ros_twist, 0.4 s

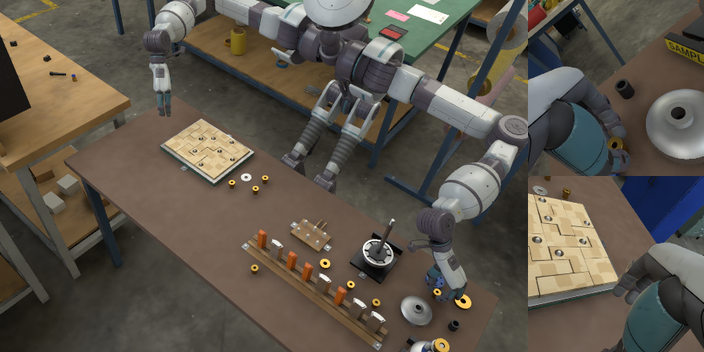R 578 -459 116, -1 0 -100, 71 71 0, 79, tips 21 8 153, 30 108 155, 6 107 155. L 556 765 35, 0 0 -100, -17 -99 0, 14, tips 21 -39 153, 30 -74 155, 6 -74 155. Base. Camera 1453 704 1243, -55 -40 -73, -64 77 6

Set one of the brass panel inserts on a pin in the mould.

right_twist: {linear: {x: 0.000, y: 0.000, z: 0.000}, angular: {x: 0.00, y: 0.00, z: 0.00}}
right_gripper: {position: 0.079}
right_thumb: {thumb_x: 0.000, thumb_y: 0.000, thumb_z: 0.000}
right_index: {index_x: 0.000, index_y: 0.000, index_z: 0.000}
right_middle: {middle_x: 0.000, middle_y: 0.000, middle_z: 0.000}
left_twist: {linear: {x: 0.003, y: -0.006, z: 0.118}, angular: {x: 0.00, y: 0.00, z: 0.00}}
left_gripper: {position: 0.000}
left_thumb: {thumb_x: 0.000, thumb_y: 0.000, thumb_z: 0.000}
left_index: {index_x: 0.000, index_y: 0.000, index_z: 0.000}
left_middle: {middle_x: 0.000, middle_y: 0.000, middle_z: 0.000}
cmd_vel: {linear: {x: 0.000, y: 0.000}, angular: {z: 0.000}}
